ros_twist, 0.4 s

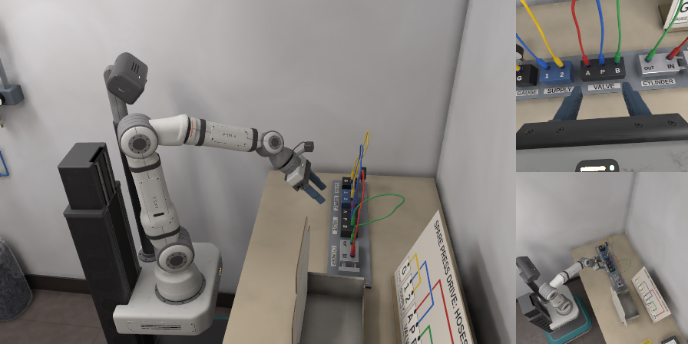R 512 102 130, 69 -7 -73, -10 -100 0, 60. Base. Camera 437 -1088 965, -8 84 -54, 100 7 -5

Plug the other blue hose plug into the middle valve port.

finished: true
